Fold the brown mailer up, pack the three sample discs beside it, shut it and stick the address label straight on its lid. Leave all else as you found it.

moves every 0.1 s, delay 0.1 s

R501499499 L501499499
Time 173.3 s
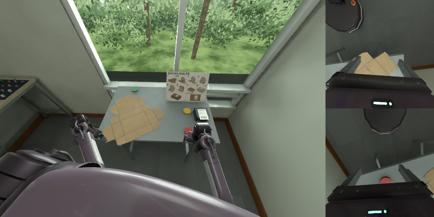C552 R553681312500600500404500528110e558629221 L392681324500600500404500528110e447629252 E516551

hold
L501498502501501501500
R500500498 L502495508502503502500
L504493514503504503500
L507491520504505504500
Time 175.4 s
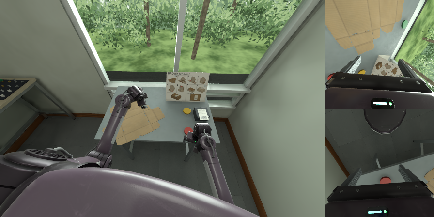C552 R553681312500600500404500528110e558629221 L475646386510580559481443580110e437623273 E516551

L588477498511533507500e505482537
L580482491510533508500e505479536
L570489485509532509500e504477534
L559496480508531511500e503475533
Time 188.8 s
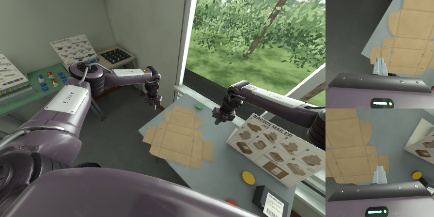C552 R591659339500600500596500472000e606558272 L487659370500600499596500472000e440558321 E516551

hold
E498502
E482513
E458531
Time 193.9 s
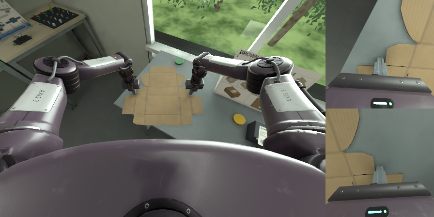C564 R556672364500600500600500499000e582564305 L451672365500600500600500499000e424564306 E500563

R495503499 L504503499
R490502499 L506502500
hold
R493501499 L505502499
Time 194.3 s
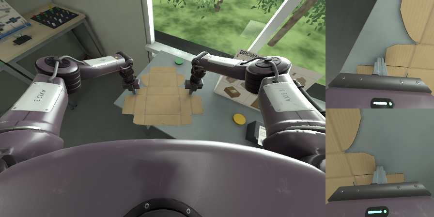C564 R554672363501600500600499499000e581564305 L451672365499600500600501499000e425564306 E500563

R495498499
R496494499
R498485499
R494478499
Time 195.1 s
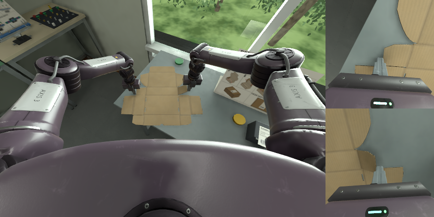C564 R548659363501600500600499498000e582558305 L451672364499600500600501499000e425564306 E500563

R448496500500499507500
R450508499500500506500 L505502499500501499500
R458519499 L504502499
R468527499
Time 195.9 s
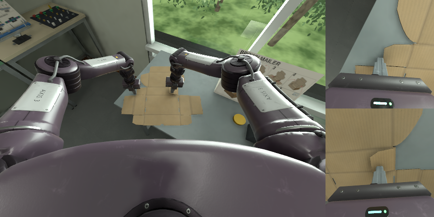C564 R521667364494600500600506499000e563565308 L452672364499600500600501499000e426564306 E500563

R500506499500500499500
R501507499
R501505499 L506502499
L508502499
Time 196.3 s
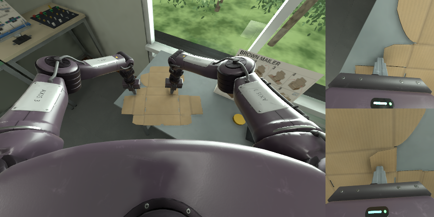C564 R520669364495600500600505499000e560567308 L452672365499600500600501499000e426564306 E500563

hold
L508501499
L508498499
L508494499
L509485499
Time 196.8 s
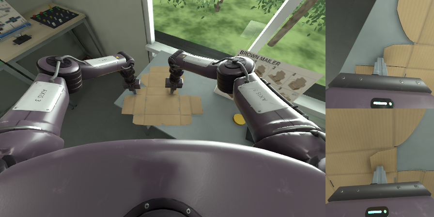C564 R521669364495600500600505499000e560567308 L452671365499600500600501499000e427564306 E500563

R500504497 L512476498
L519472498
L526473498
L539478499500501496500
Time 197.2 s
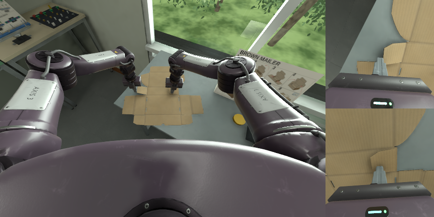C564 R521669364495600500600505498000e560567307 L455663364499600500600501499000e425559306 E500563

L552487499500501493500
L559504497500501492500
L558523497499501494500
L541530499500500498500
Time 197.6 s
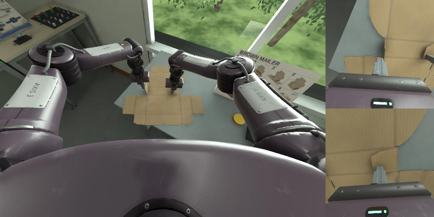C564 R521669365495600501600505498000e560567308 L473657365506600500600494498000e431558309 E500563

R502502498 L528531499501500501500
R512489497500500501500 L513521498500500502500
R524475496500500502500
R536473493501500500500
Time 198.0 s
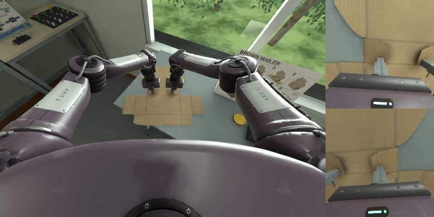C564 R522667363494600500600506499000e563565307 L486669363506600499600494498000e446566308 E500563

R542482487500500496500 L497496498
R539492479500500495500e532488493 L483484496501500499500
R534500471500500496500 L467472495
R527503462500500497500 L454476491500500502500
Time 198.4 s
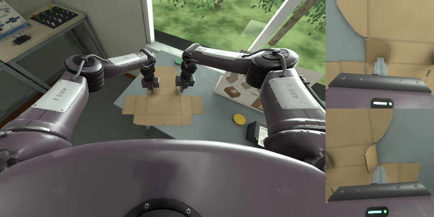C564 R538660358497600500600503499000e581558304 L483666363506600500600494498000e440564308 E500563

R521503457 L451488483499500505500e466487495
R518504456 L459497470500500505500e462490490
R516506455 L469502457
R513508454 L474505451
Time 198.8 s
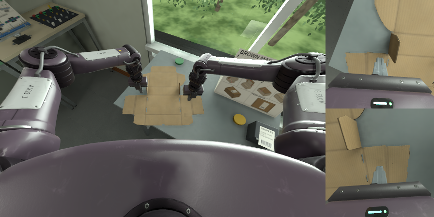C564 R549661341500600501600500499000e599557297 L465659356501600500600499498000e421557305 E500563

R511510454 L477506449
R510511454e518503484 L482508448
R509510457499500500500 L485511448
R505506475 L487512448
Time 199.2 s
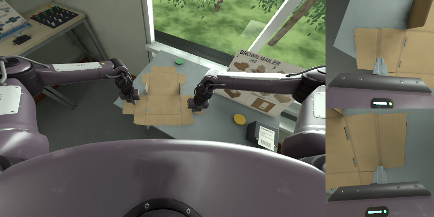C564 R554666321500600501600500499000e610559289 L455662334500600501600500498000e402557295 E500563

R502502492 L489511452
R500500499 L494507471
L498502490
hold
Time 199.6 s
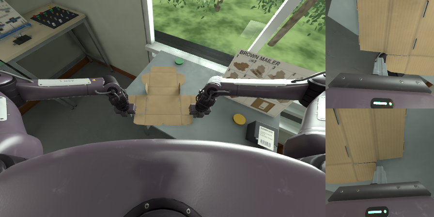C564 R555667315500600500600500499000e612559287 L450667316500600501600500498000e393559287 E500563

hold
hold
hold
L500500500
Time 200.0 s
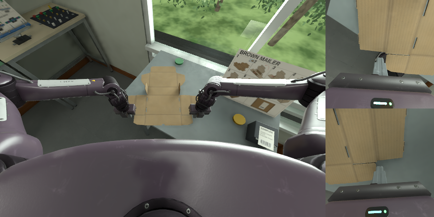C564 R555667315500600500600500499000e612559286 L450667316500600500600500498000e393559287 E500563

hold
L500500500
hold
hold
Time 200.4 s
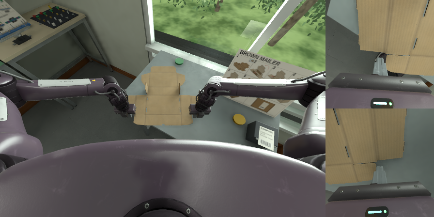C564 R555667315500600500600500499000e612559286 L450667316500600500600500498000e393560287 E500563

R501505500 L502505499
R503510501 L505510499500499500500
R502511500 L504510499e509503508
R500509500 L502507500e507502506
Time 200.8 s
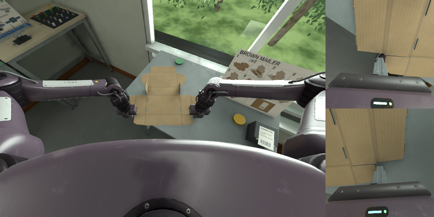C564 R556670315500600500600500499000e612560286 L451670316500600500600500499000e394561288 E500563

R495505499 L503503500
R491501499 L504501499500500500500
R491501499 L503500499
R495500499
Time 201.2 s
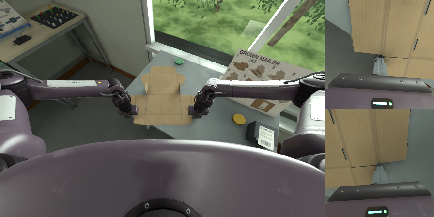C564 R554672316500600500600500498000e610562288 L452672316500600500600500499000e396561290 E500563

R496498499
R496494499
R495485499
R492478499
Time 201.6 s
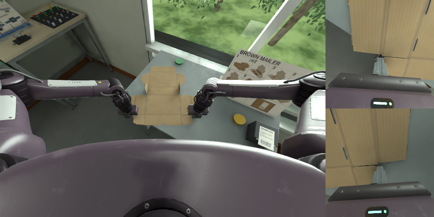C564 R554670315501600500600499499000e610561288 L452671316500600500600500499000e396561290 E500563

R487474499
R480474499
R469478500500499503500
R458483500500499505500e482496516
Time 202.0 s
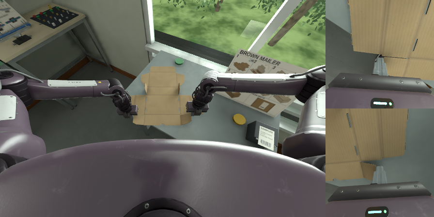C564 R549659315501600500600499498000e609558289 L451672316499600500600501499000e396561290 E500563

R448495499500500507500e476502519
R450508499500500507500
R457519499
R467526499501500500500
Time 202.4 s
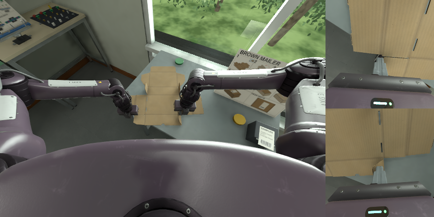C564 R529659315493600499600507499000e600559296 L453672316500600500600500499000e397561290 E500563

R481520499
R492510499
R498505499500500499500
R499505499
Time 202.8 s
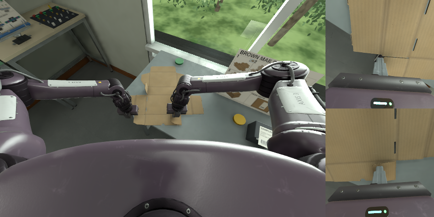C564 R521667315494600500600506499000e591565300 L453672316500600500600500499000e397561290 E500563

R499507499
R500508499
L503499499
L505500499
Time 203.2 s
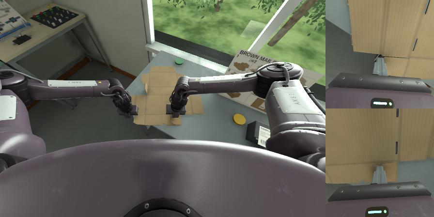C564 R520669316495600500600505499000e589566301 L453672316500600500600500499000e396561290 E500563

hold
R501504499
L504496499
L504493499
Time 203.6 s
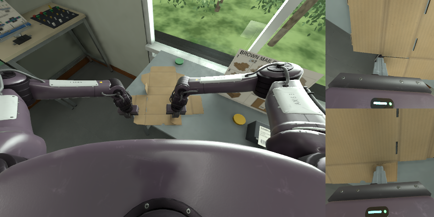C564 R521669316495600500600505499000e589566301 L453672316499600500600501499000e397562291 E500563

L506485499
L510477499
L517473499
L525473499
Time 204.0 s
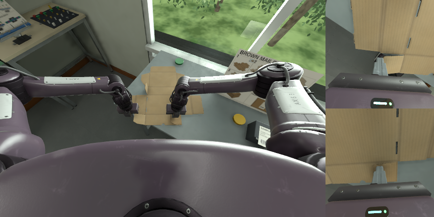C564 R521669316495600500600505499000e589566301 L455664316499600500600501500000e397559290 E500563

L538478499500501496500
L547486499500501494500
L535495499499501495500
hold
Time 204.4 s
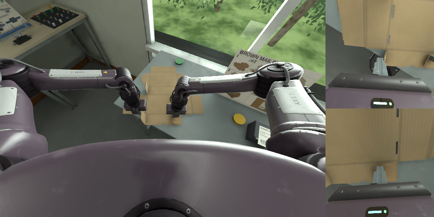C564 R521669316495600500600505499000e588566302 L469656316504600500600496499000e402557295 E500563

hold
L499499499
hold
hold
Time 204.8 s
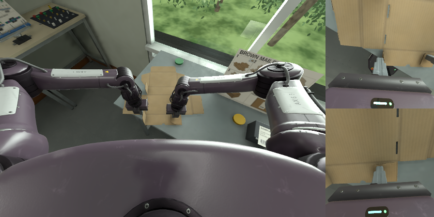C564 R521669316495600500600505499000e589566301 L470656316505600499600495499000e403558296 E500563

hold
L522507499500500498500e515504510
L541517499500500496500
L539528500500500499500
R502501499 L527533500501500503500
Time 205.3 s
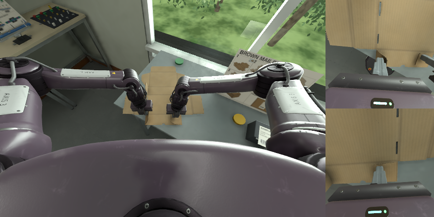C564 R521669316495600500600505499000e589566302 L479659316508600499600492499000e409560300 E500563

R513487500500500501500 L513521499
R527473501500500502500 L504506498
R539473503501500499500
R544482507501501495540 L498497498
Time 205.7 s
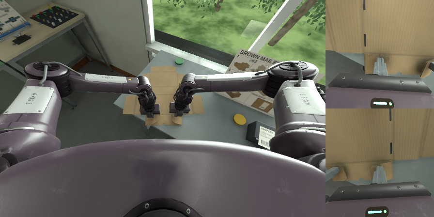C564 R526663316493600500600507499000e596562298 L486669316505600500600495499000e418566302 E500563

R534488512501507496540e516488491 L485485501500500499500
R519489516503513500540e511490493 L470473503500499498500
R507488517505515503540e509495493 L458476506500499501500
R502486517505516504540 L454486507499499506540
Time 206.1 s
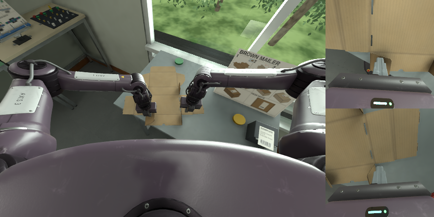C564 R540657321496600503599504489000e604557293 L480662316506600500600494499000e410562300 E500563

R501486517505517504528 L467489504497494507540
R502487517505517505500 L484488500496487506540
R503487517505516505500 L495488497496484506540e508494506
R502487516505516505500 L499487496496484506528e512488509
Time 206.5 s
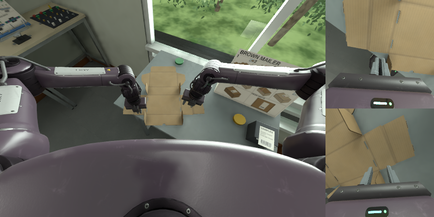C564 R542651329492599512593512465041e609555289 L466656319498600497600502509013e405557297 E500563

R501488516505516505500 L498487495496483505500e511486508
R499490516505517505500 L498487495496483504500e511485508
R497493518505517505500e500501501 L498487495496484504500e511484507
R496497519505516505500e496504503 L498487495495484505500e511486507
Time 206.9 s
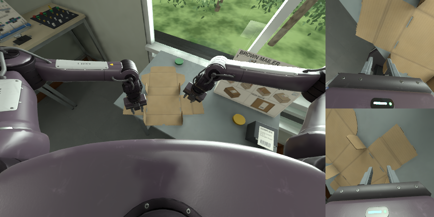C564 R542647337489597522580522444041e611555287 L465652317493599489593510534041e408552300 E500563

R495499519505516505500e495507504 L499488495495483505500e511486507
R494499519505517504500 L501490496496483504500e511486505
R494499518506517504500 L502494496496484504500e511490505
R494499519506516505500 L503497496496484504500e515492506
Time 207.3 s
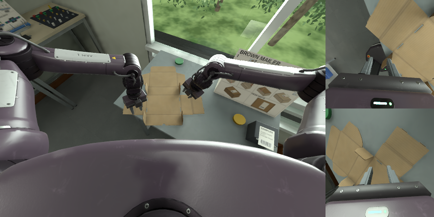C564 R540645346489594532561532428041e610557288 L465646315490598480581520556041e412544302 E500563

R495500518505516505500 L503499496496484505500e514493506
R495499518505516505500 L504500496496484504500e516493506
R495499518505516505500 L505500496495483504500e513497505
R495498519506517505500 L504499497496483504500e512500504
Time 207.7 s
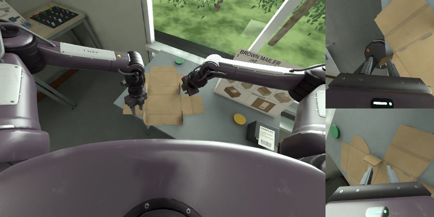C564 R538646354491590542539542418041e607559291 L467646314489595472563529572041e418541304 E500563

R495499518505517505500 L504500496496484504500e507506503
R495498519505516505500 L505499497496484504500e506508503
R495499518505516504500 L505500496495483504500e508504503
R495499516505515504500 L505500496496483504500e508499503
